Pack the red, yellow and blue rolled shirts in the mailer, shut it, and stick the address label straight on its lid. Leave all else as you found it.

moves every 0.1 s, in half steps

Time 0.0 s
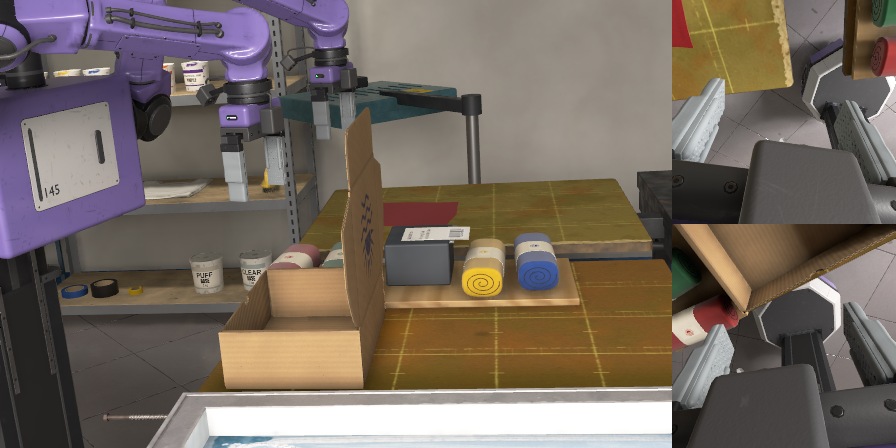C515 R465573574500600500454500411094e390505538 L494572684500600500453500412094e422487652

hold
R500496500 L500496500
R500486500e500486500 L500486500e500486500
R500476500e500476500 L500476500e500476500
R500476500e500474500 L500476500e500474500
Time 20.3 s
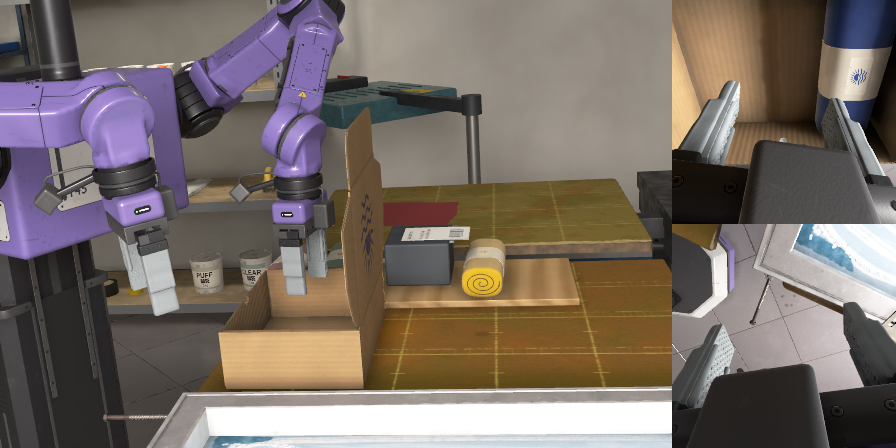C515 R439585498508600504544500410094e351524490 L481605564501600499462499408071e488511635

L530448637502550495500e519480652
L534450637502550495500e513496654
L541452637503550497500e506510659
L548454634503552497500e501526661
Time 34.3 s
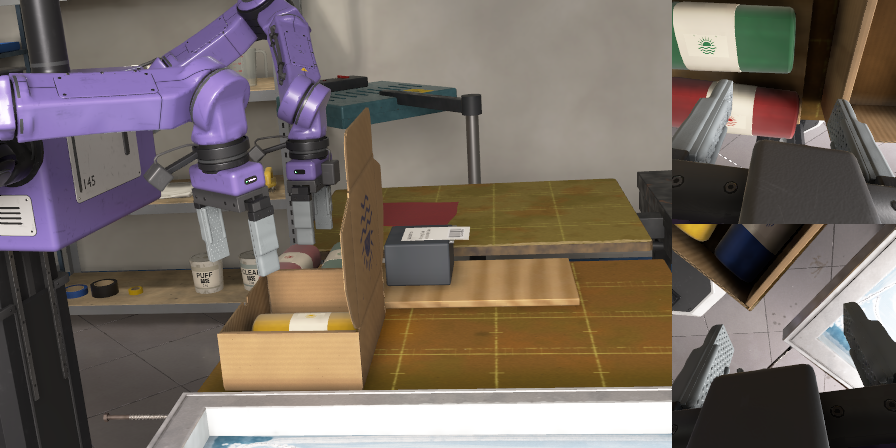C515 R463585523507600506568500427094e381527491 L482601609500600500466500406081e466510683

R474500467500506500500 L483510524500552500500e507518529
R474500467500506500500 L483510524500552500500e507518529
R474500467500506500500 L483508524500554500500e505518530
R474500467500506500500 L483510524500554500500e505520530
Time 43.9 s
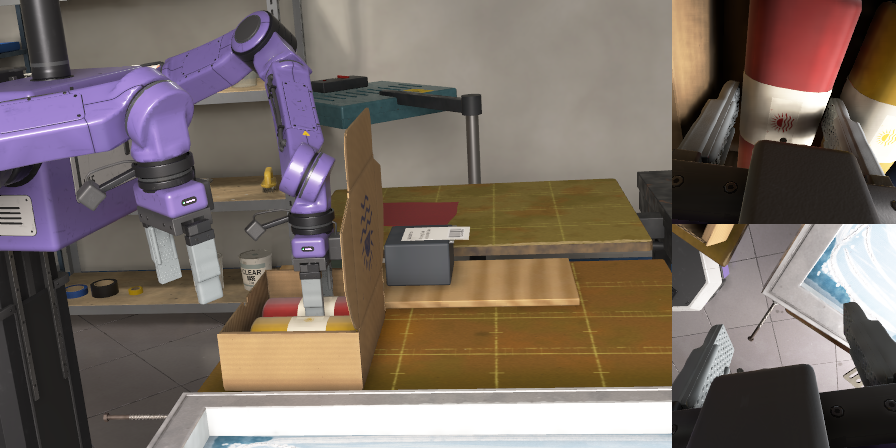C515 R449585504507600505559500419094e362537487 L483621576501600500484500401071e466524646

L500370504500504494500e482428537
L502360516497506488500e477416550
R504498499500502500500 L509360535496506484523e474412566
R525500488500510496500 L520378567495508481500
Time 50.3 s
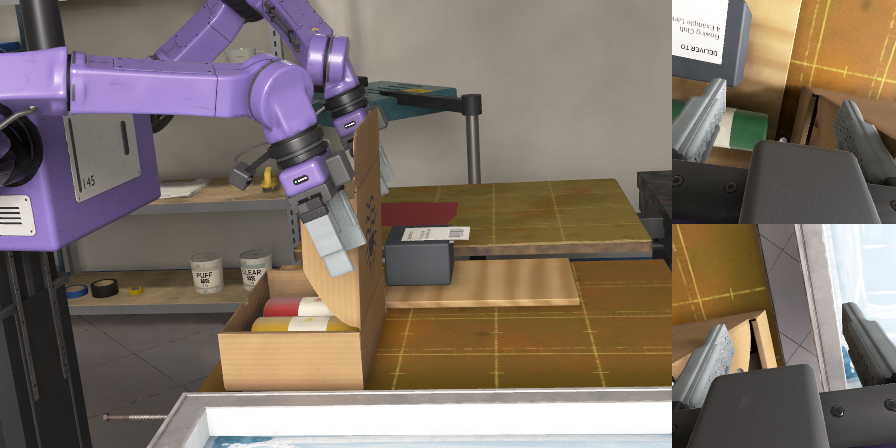C515 R496581510533594495483501401092e396520498 L511582601533594494485499401092e460501675

R417538524501498514500 L413536508505502513500
R404550525500498517500 L401548511506502515500
R403564525501498519500 L397562510507502517500e493494498
R403574525501498519500 L399572510507502517500e500500494
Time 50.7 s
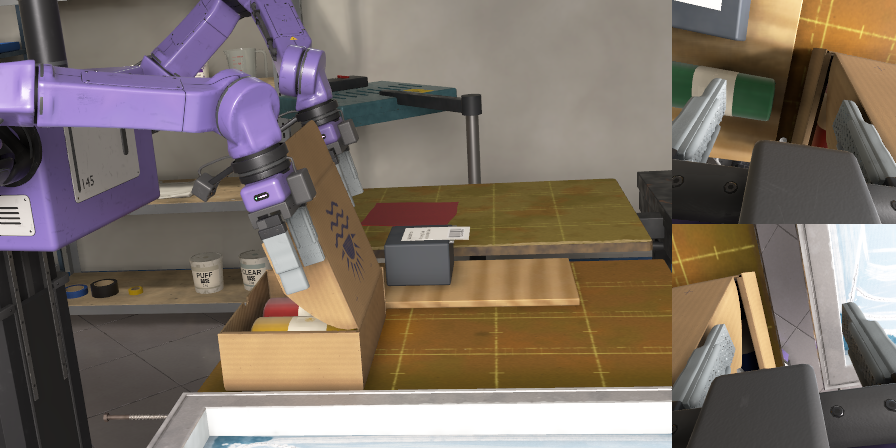C515 R484586512528596496483501401092e388521494 L498586603527596494484499401091e458499677

R411584524501498519500 L407582509507500519500
R421588522501498519500e472526483 L417588507505500519500
R433590520501500519500e484526487 L429590506505500519500
R445588517503500518500 L443586503505500517500
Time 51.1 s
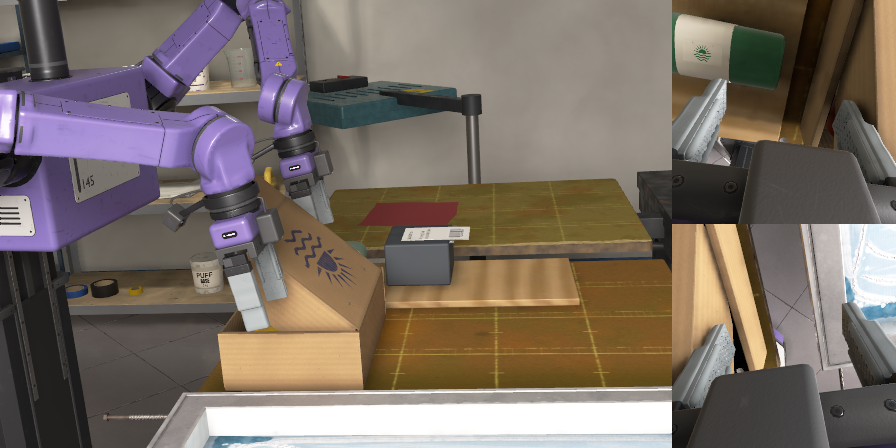C515 R469599514519598497484500401092e382526491 L484600605518598496484499401092e459500677

R459576516501500514500 L457574500505500513500
R471562514501498513500 L470558499504500511500
R481542505 L484534502
R487522494 L493516509
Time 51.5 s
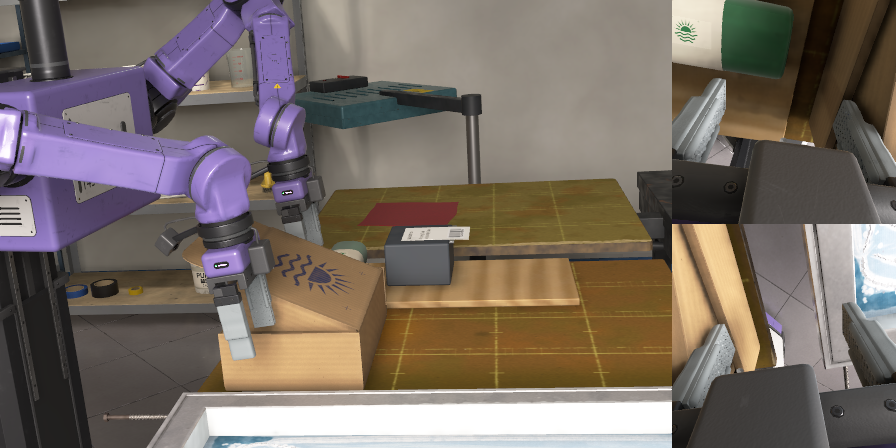C515 R465608515514599498483501401093e382528490 L479609606513599497483500401092e461503673

R489502478 L501496523e501500523
R490490463 L504484537e496494540
R492486464 L504484537
R495488476500500500500
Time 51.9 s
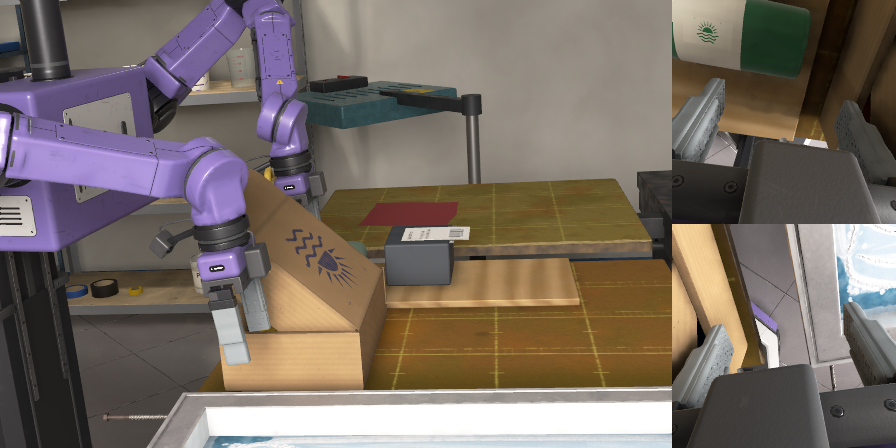C515 R464607511513599498484500401094e380529490 L480607611512599498484500401094e461503678

hold
R499500496
hold
hold
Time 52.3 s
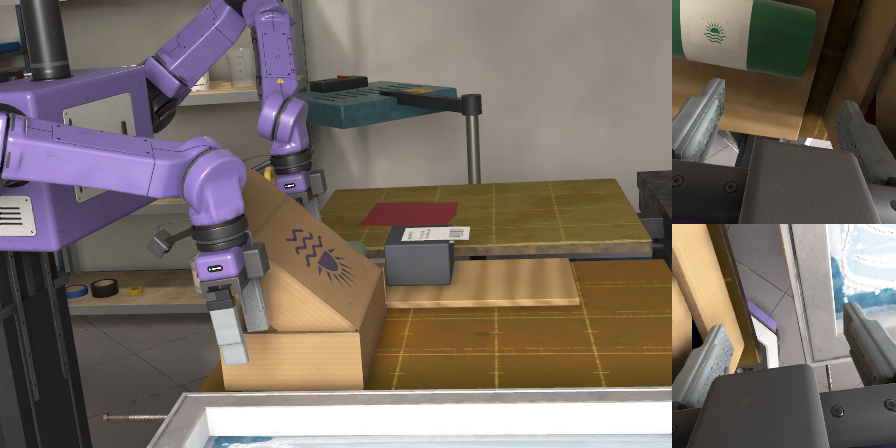C515 R464607510513599498484500401094e379529489 L480607611512599498484500401094e461502679

R493484505507496497460 L517496493495498504460
R488468507517490495460 L534492482490494508460
R482448509529482493460 L557488469484490515460
R479438512537478490460 L572486459481488516460e534550517
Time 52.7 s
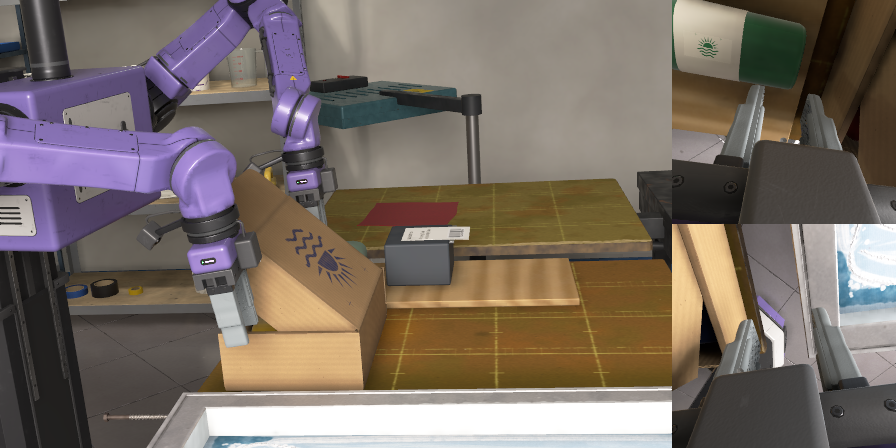C515 R462602511515599508490509401030e375531488 L485606609508599493487494401019e462505680

R477434513541476490460 L581484449477486518467e537558513
R477432518543476490485 L586486445475486518500
R478432520543474490500 L585486439473484519500
R476430522543474490500 L583490433473486519500
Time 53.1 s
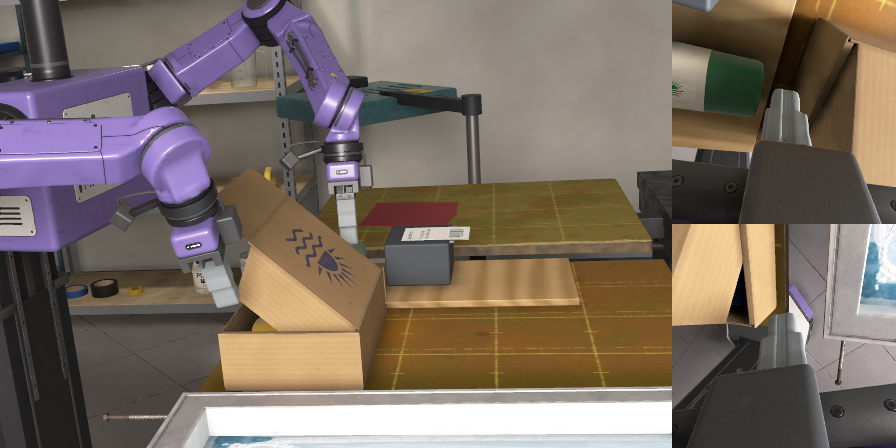C515 R458591513517593531503531405000e366535487 L498603600499598481496481402000e468514681

R477430524543474490500 L579492426474486521500
R478430526543476490500 L572496420474486521500
R479430530543476490500 L565502414475486523500e529578448
R478430532543476490500 L557510411475488523500
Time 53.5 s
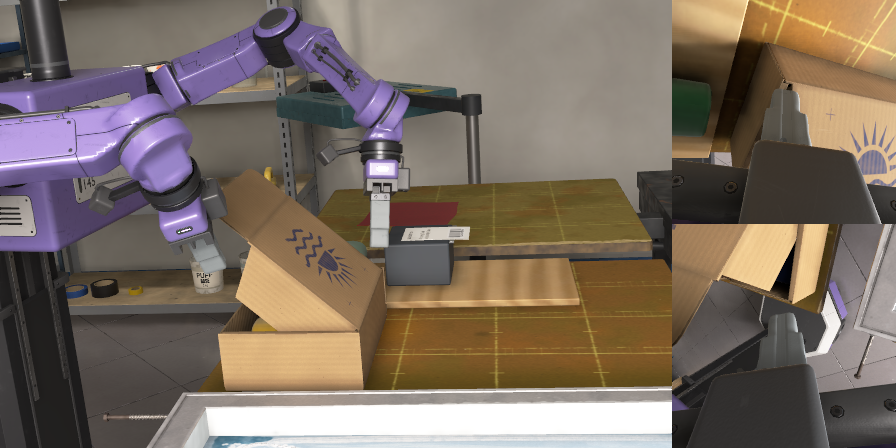C515 R455582517517584551515549414000e362538487 L508603590491595469504470405000e473524675

R479428538543474490500 L543520406475488525500
R478428543543474490500 L530528402476490527500
R480428553543474490500 L513536401479490528500
R483432560543474490500 L500542401479490528500
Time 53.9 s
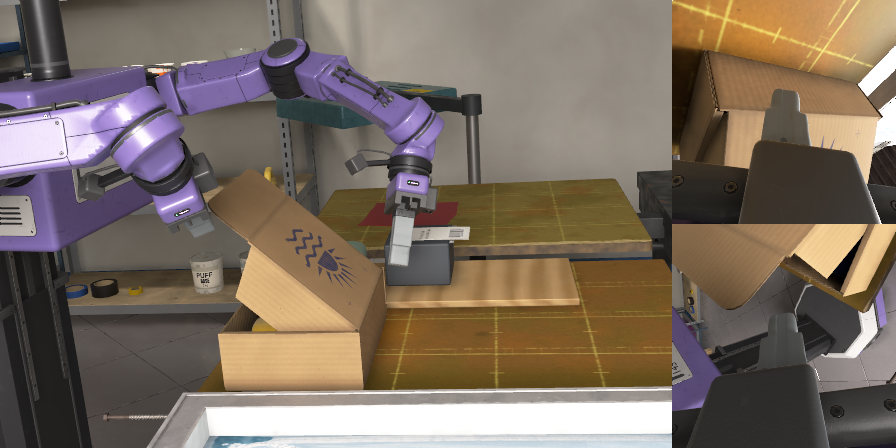C515 R451570524512568573531567432000e361539487 L514607574478587456516459410000e475537664

R485436572542474488500 L484546405480490525500
R490446583542474488500 L476548413481490523500
R495458597542474488500 L473544427483492517500
R501474603541474488500 L476536445486494514500
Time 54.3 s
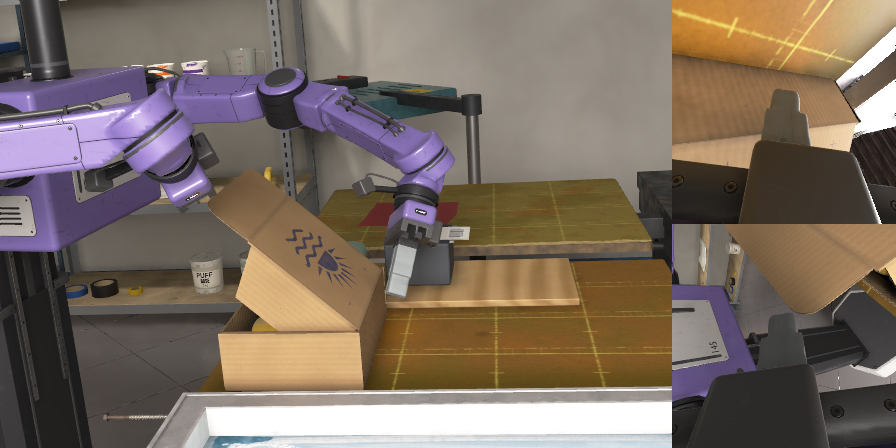C515 R450563535505552585542576451000e363538487 L512613562471580448525454415000e473549652

R506490598537478490500 L484522465
R509500584531482490500e539496500
R507504557e528502500
R503504531
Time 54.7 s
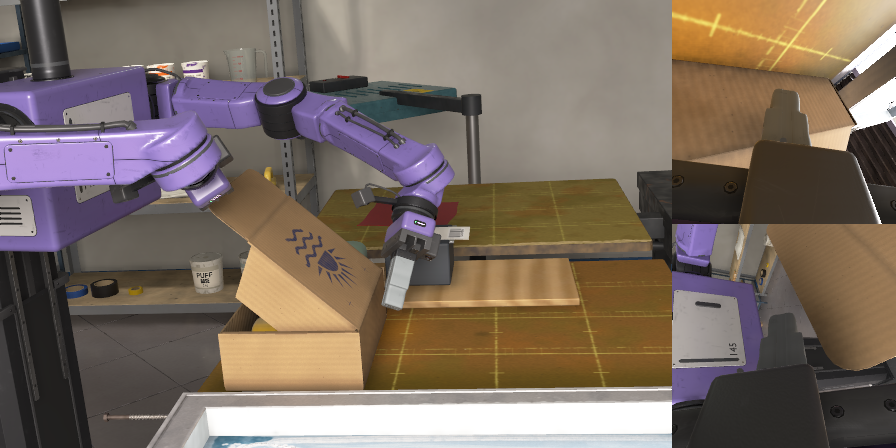C515 R451562549497536593550581470000e369536487 L510616558469577444528451417000e472553649

R501502513504498499500
hold
L500500500
hold
L498500501
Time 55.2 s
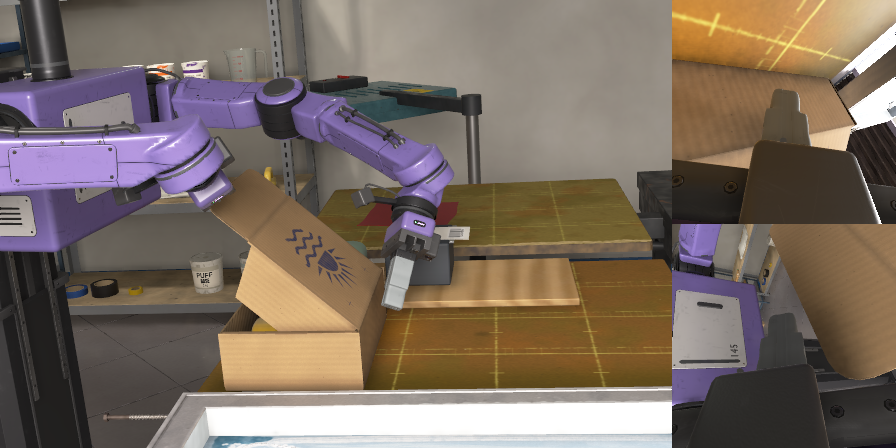C515 R451562550497535594551581471000e369537487 L510616558469577444528451417000e472553649

R504510499 L492500501
R504522500 L484500502
R493542503499500492500
R476560505498500484500 L488500503
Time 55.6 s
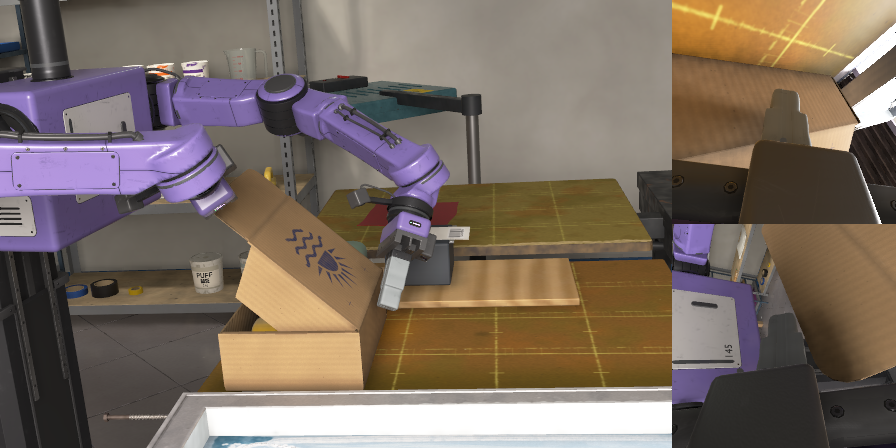C515 R451564550497535594551581471000e370537487 L508616558469577444528451417000e473551650

R464576508495500470500
R462588506494500462500
R474596504491502454500
R488600503490502452500
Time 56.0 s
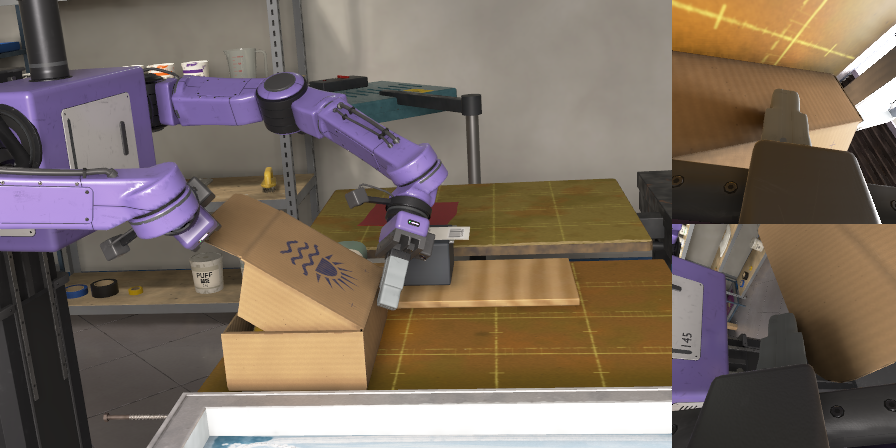C515 R445578551504537593567568470000e362543486 L508616559471578444528451417000e473551651

R506598500489502451500
R523594498489502451500
R537586496488504449500
R545574493488504449500
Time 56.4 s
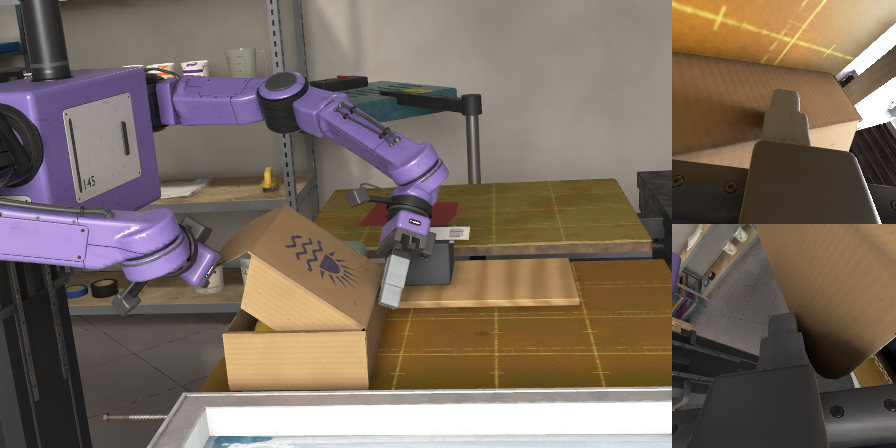C515 R447591551514539591582547467000e360547486 L509616559470577444528451417000e473551652

R546560493488502449500 L492502497
R542544492489502451500
R514512497491500465500
R480476504490500480500
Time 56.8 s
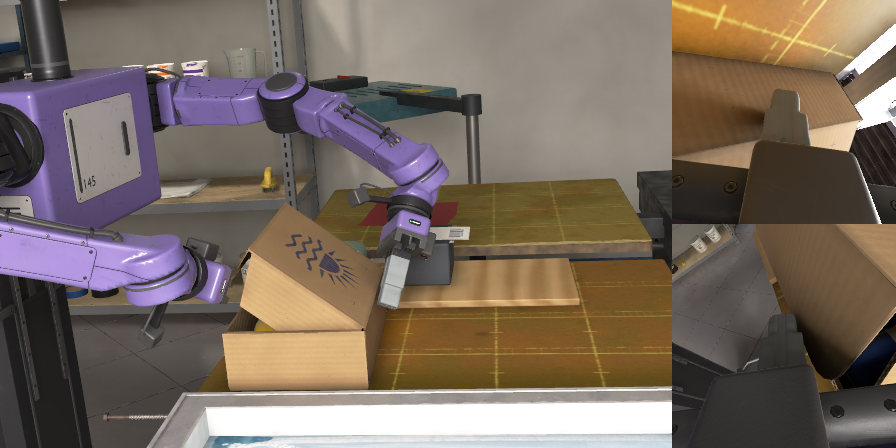C515 R452597550524538589591525466000e362547486 L508616559470577444528451417000e473551651

R456430509486498492500
R452398510483496500500
R472384500477494502500
R494390490474492506500
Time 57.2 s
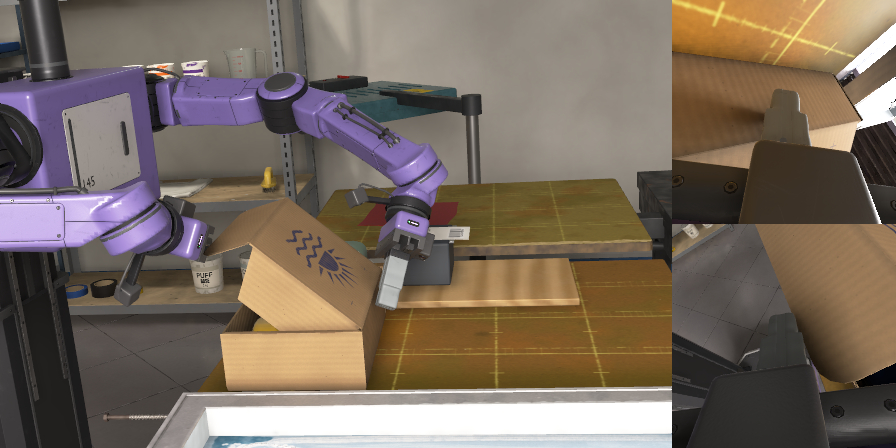C515 R446583550523546586592520465000e352550487 L508616558470577444528451417000e473551651

R506420487478494504500
hold
R502480495494498502500
hold
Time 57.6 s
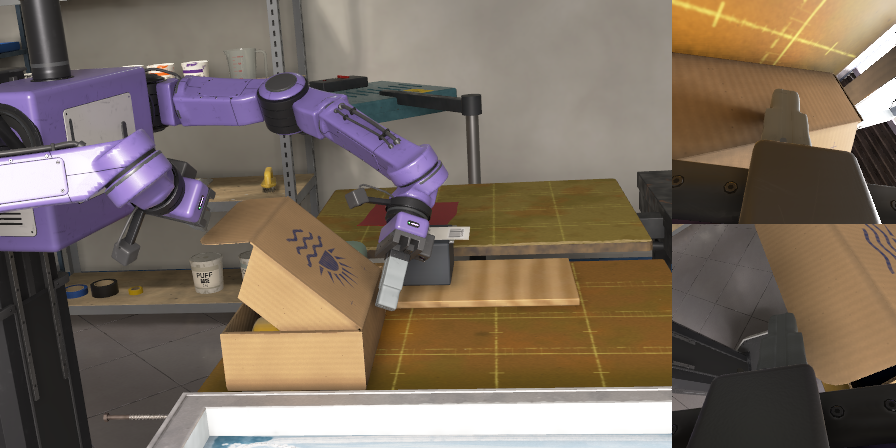C515 R447576549520553583592519465000e354547487 L508616558469577444528451417000e473551651

hold
hold
R518500497500498494500
R534502493497496486500
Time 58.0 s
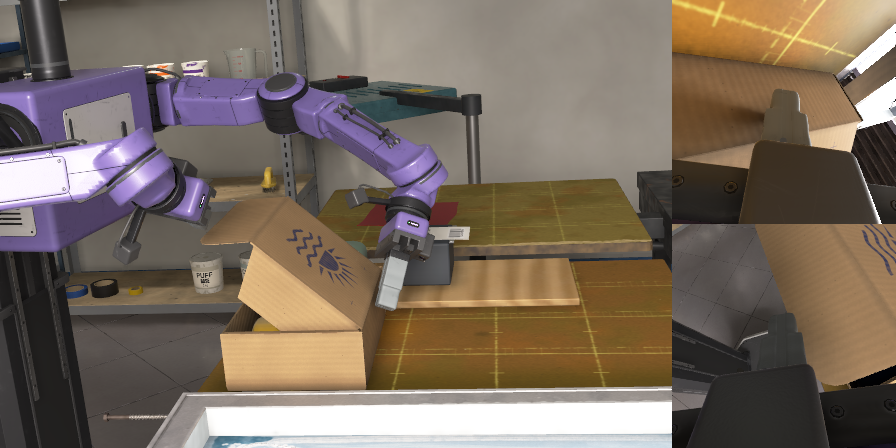C515 R448575549520553583592519466000e354547487 L508616558469577444528451417000e473551651

R530528495496496480500
R516558496496498478500
R502580499497500475500
R500586500497500475500
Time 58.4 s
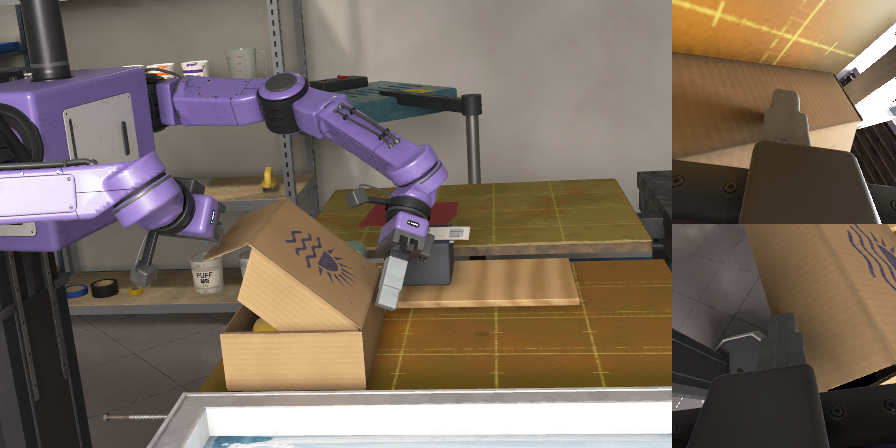C515 R451583548525551582594507467000e356547487 L508616558469577444528451417000e473551651

R505584502495500476500
R512582504495500476500
R520574503495502476500
R527568502495502476500
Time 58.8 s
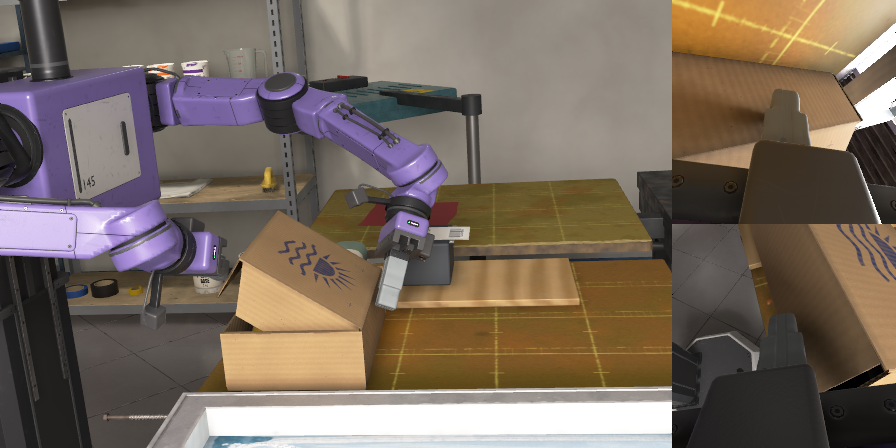C515 R453595548531549581594494468000e356548487 L508616558469577444528451417000e473551651

R528552500495502476500
R523540499496500478500
R513532501
R505532502
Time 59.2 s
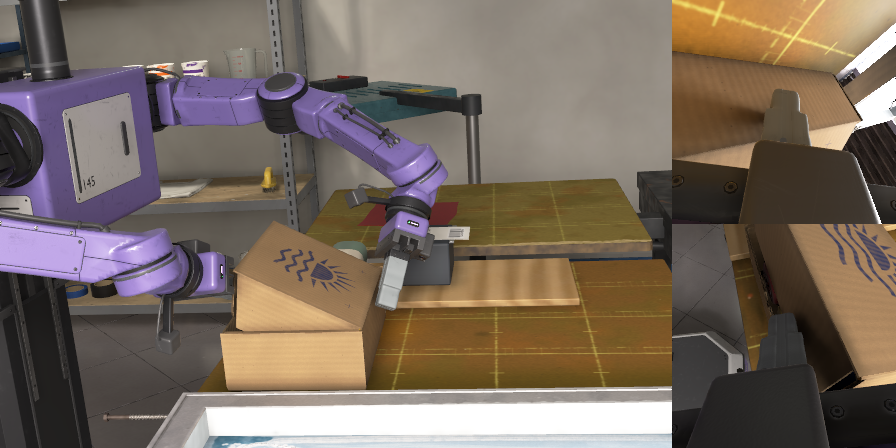C515 R456602548536547580593483468000e358548486 L508616558469577444527451417000e473551651

R495534504
R491532504
R493522503
hold
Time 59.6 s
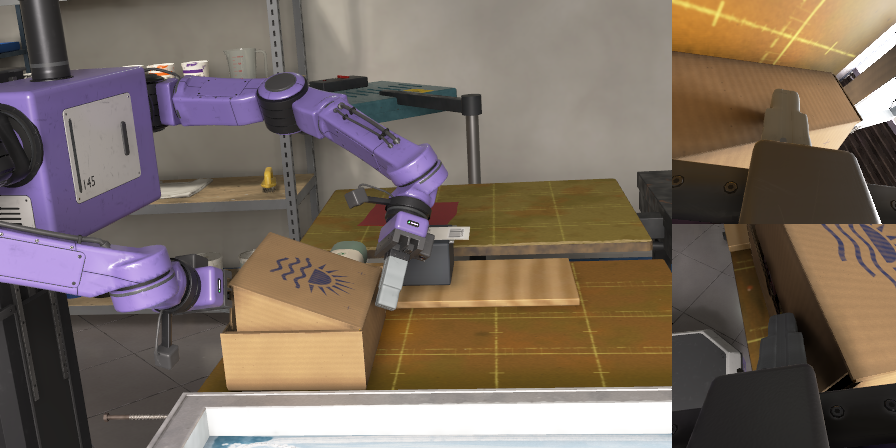C515 R454606548536547580593483468000e359549486 L508616558469577444528451417000e473551651

R499504503
hold
R501500502
hold
R501496502498500501500 L503498503501498502534
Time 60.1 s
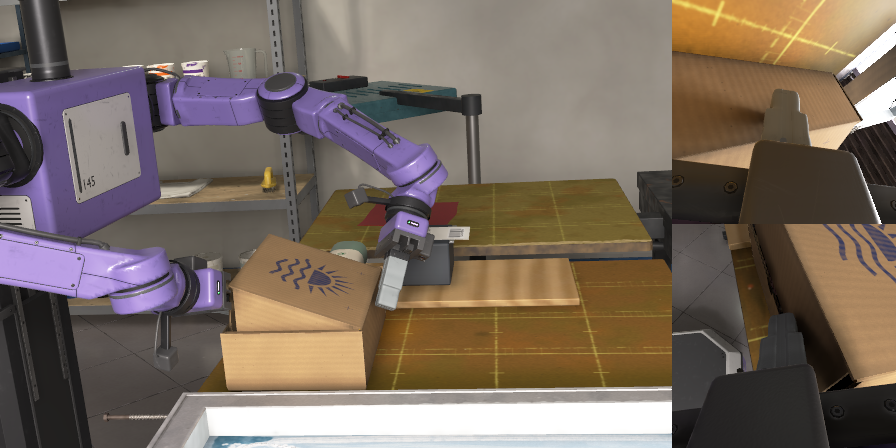C515 R454607548537547580593483468000e358549486 L508616558469577444528451417000e473551651

R488476503491500504500 L518488523502494506500
R475448503484498508500 L533478551506490510500
R474412504473496513500 L547468587512480519500e519484555
R484388504465496516500 L552458611515472526500
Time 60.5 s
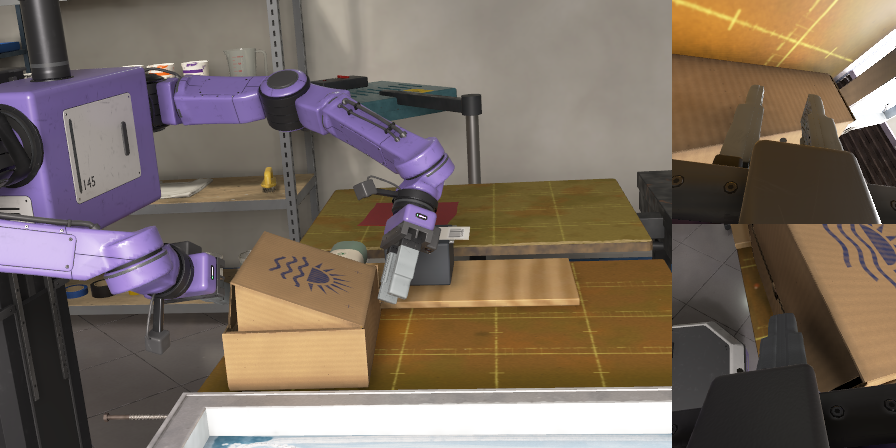C515 R452601549534553577594484470000e354550487 L511613563469577445533454417034e474549654

R519400505458496519500 L550460627519466531500
R561428508454496520500e604430491 L547462632519464533500
R599468513455496522500e656406499 L544466633520464535500
R621500519459496521500 L539468633520464535500
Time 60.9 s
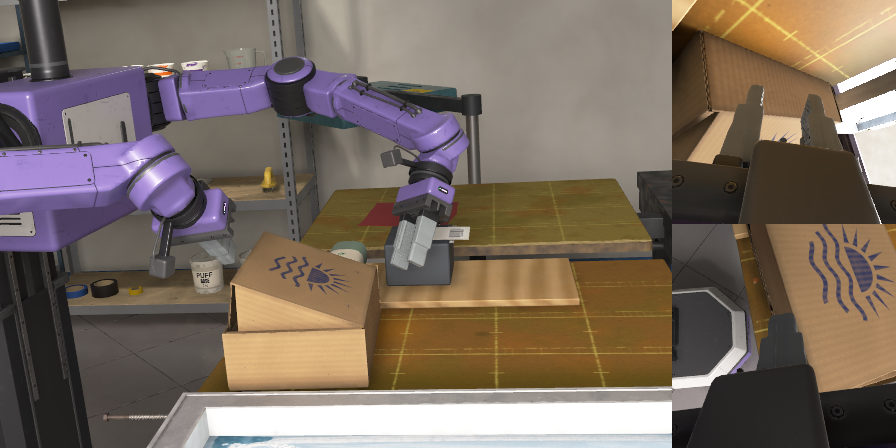C515 R455589549528570566596486475000e364542486 L518608580466577446552467421034e477545667

R607532520460496518500 L535470634523462536500
R576556519462496517500 L531470634522462534500
R534572515463496515500 L525472634522462534500e500482571
R504578509463496515500 L522472633520464535500e494488571
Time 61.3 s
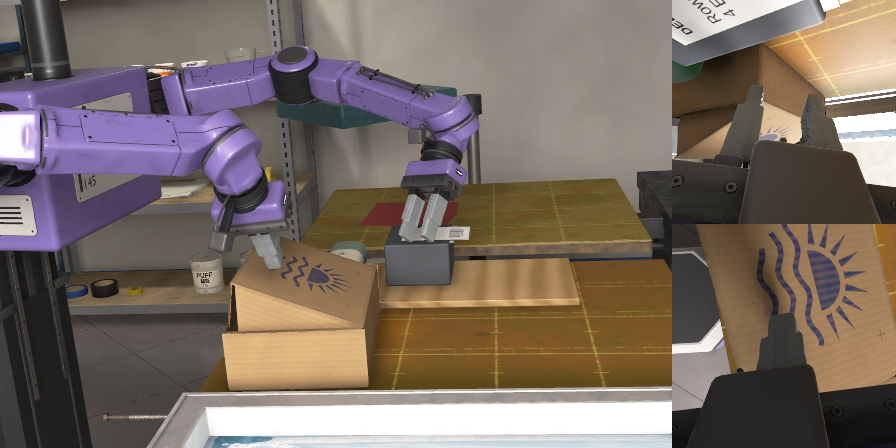C515 R471595553517586548598492480000e387531491 L524603603463576447573489433034e477541679

R490576506463496516500 L518476633520464535500e493492569
R487568505462496517500 L516478633521464537500
R491556504467496515500 L510484636521464537500
R491542504475498512500 L504486636521462537500
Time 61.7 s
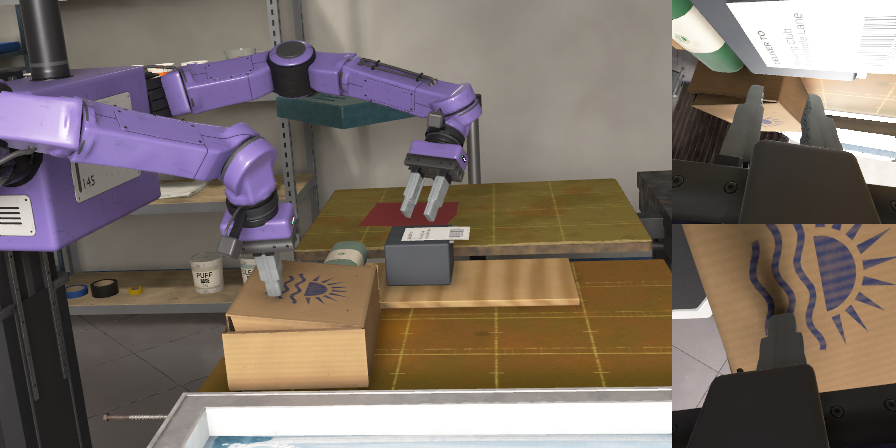C515 R470605554509595530599496484000e397526496 L526599623459574447585511448034e475540689

R488534503481498507500 L495490635520462535500
R486530501487498505500 L489492635518464536500
R487522501 L480496635518464536500e474498577
R492510501 L478498635519464538500e471502574
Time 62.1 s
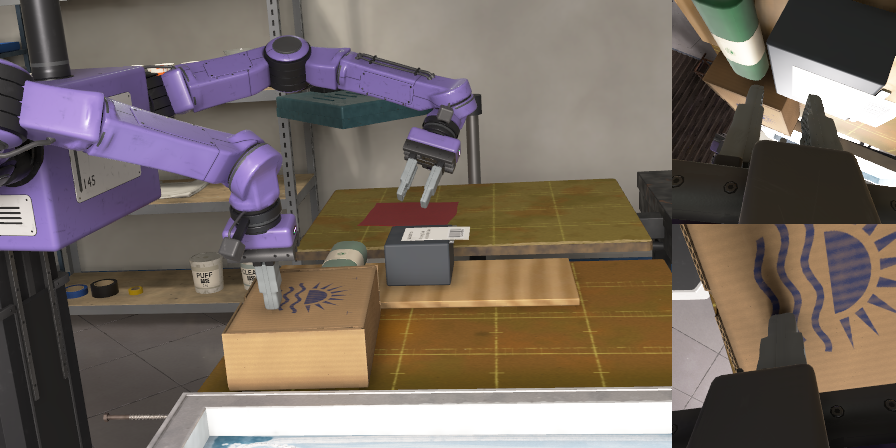C515 R468610554505597522599498485000e401525499 L525598644456571446589531468034e472538701

R496480501499500503500 L474502637519464538500
R496452501 L474502637519464538500
R500430500 L473504639519464538500
R500426500 L475502639520464535500
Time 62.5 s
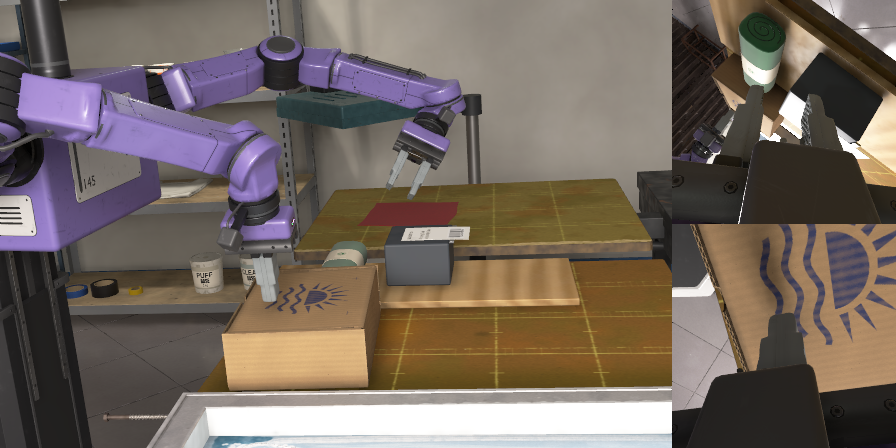C515 R468607554504598521599499485000e399522499 L521598662453568444586549487034e467538711

R498446501e485486500 L481502626519468531500
L485502605515474526500
L492502568
L496500538506492509500
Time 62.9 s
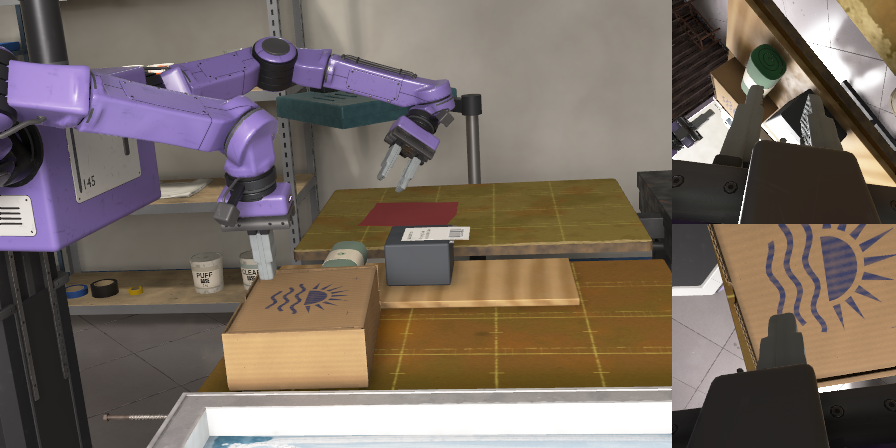C515 R467599554504598521599499485000e397520499 L518598681452565441578562506034e464539717

hold
hold
hold
hold
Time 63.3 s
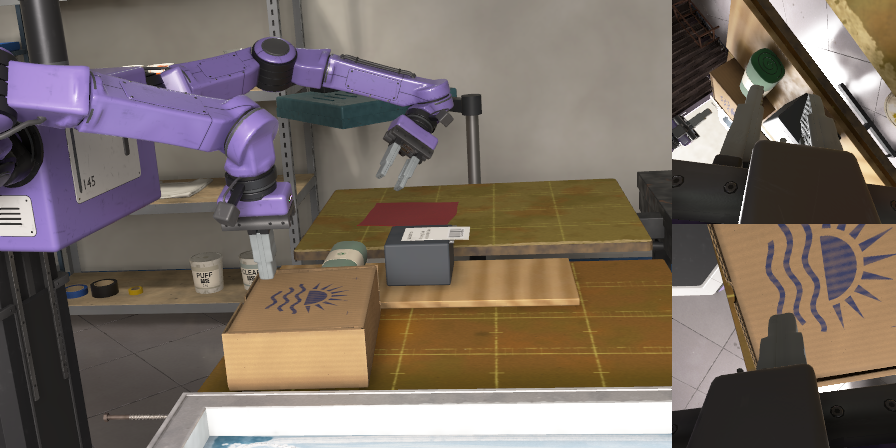C515 R467598554504598521599499485000e397520499 L518598685452565441576564508034e464539717

B501500499
B506500490
B516500473
L502502495 B528499453
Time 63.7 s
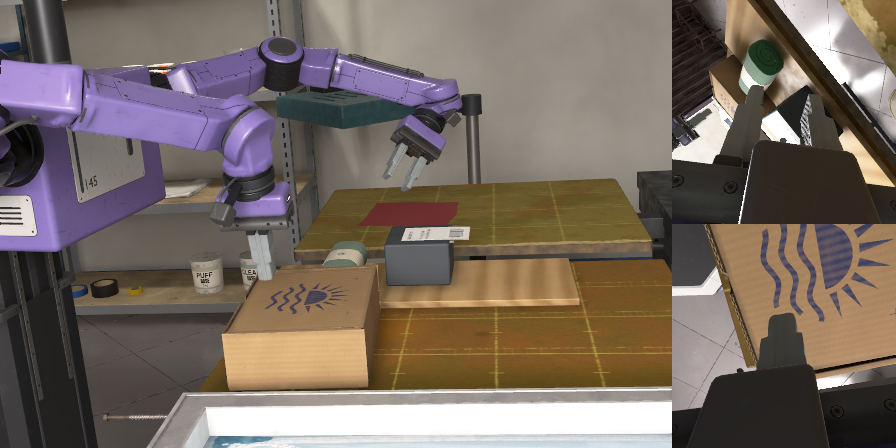C515 R468598550505598521598499481000e397520497 L523598678450565443577564505034e468539714

R505504491 B537498438
L506504489 B541497431
L503500492 B540497434
R496498500 B534498444
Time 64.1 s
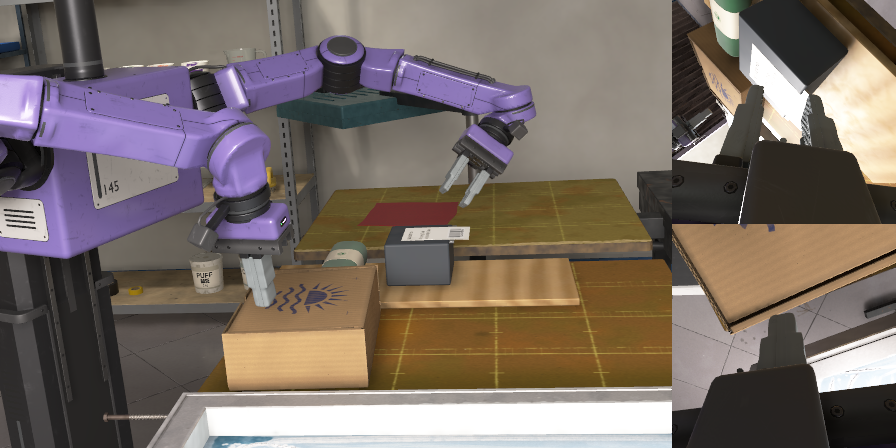C515 R468599525508598520593500463000e388520489 L546599641440565454576564491034e498539689

B525499459
R496496506 L496498506 B513499478
R498496507 L497498508
hold
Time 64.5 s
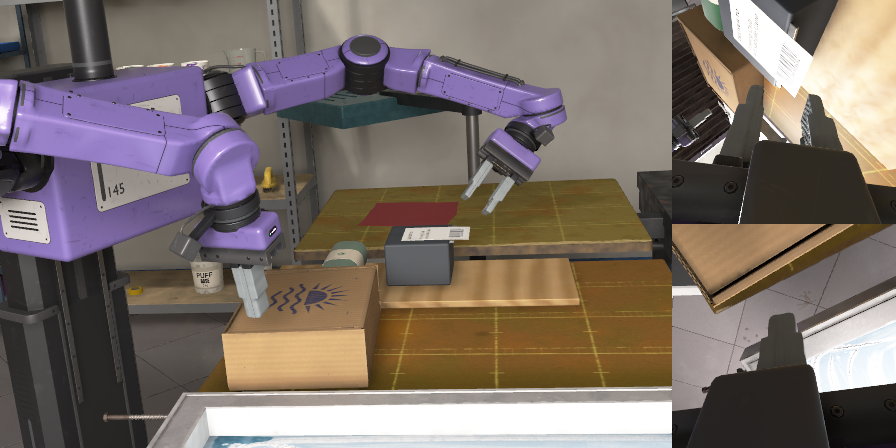C515 R467599518510598520591499458000e384520485 L552599629437565458575564487034e509539676

L497498508
hold
hold
hold
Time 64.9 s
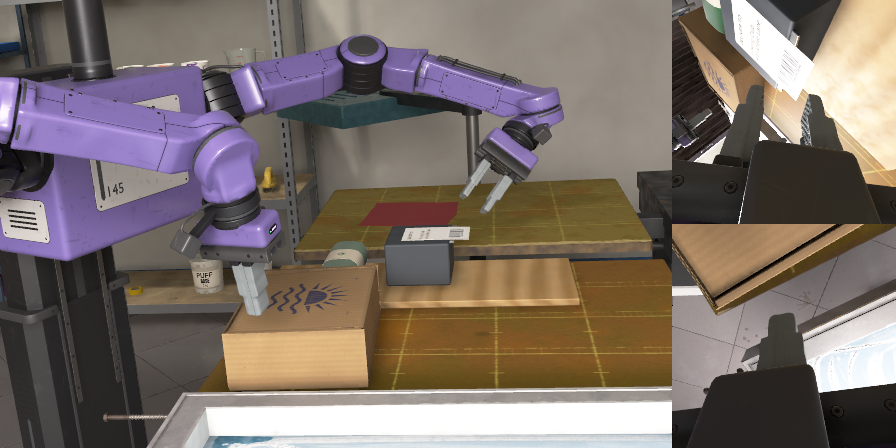C515 R467598519510598519591499458000e384520485 L551599630437565457576564487034e508539677

R500500500
hold
hold
hold
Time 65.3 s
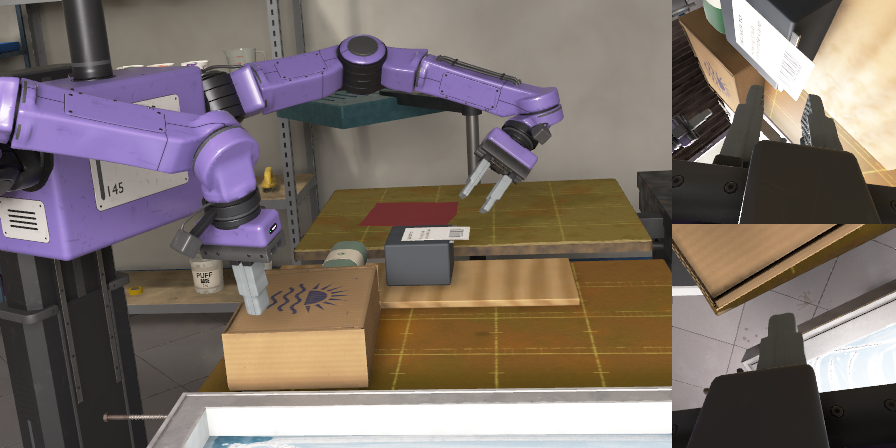C515 R467598519510598519591499458000e384520485 L551598630437565457576564487034e508539677

R494502528500492500516 L497522493
R489502560498484501500 L491544488
R483504599496474501500 L480556482
R479504622494468502500 L471554481
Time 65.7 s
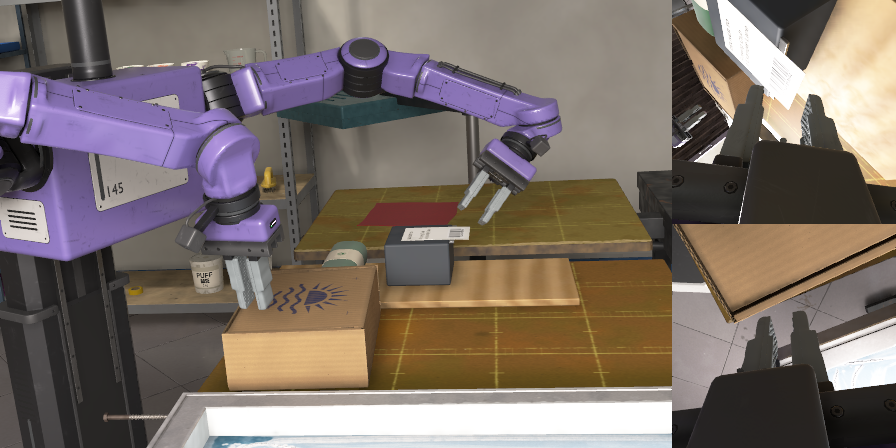C515 R465599528508598519594499466016e386519486 L550604628437565457575564487034e509540676

R476506636496464501500e558478527 L465542482
R474506637496462501500e564480531 L464532484
R475506622497466503500e562484532 L471518488
R480504598499472503500
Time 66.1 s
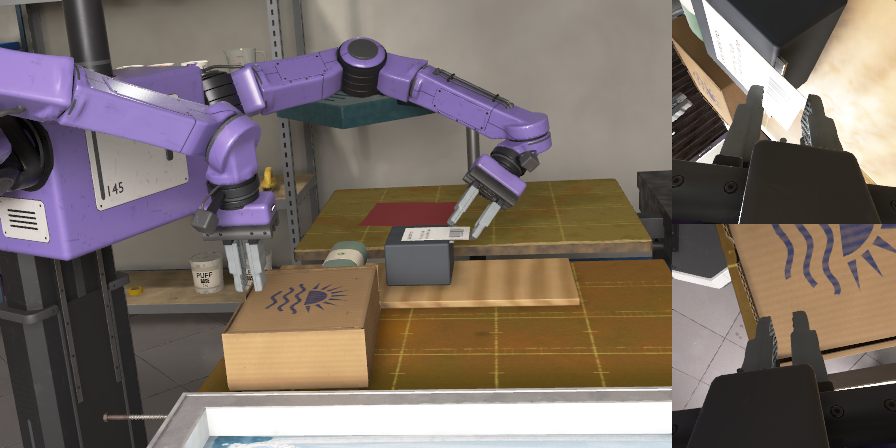C515 R461600548503598517599500484016e396515491 L545609626437565457576564487034e508540679

R487502565499482503500 L493492498
L498476501
L498466501
L497464499
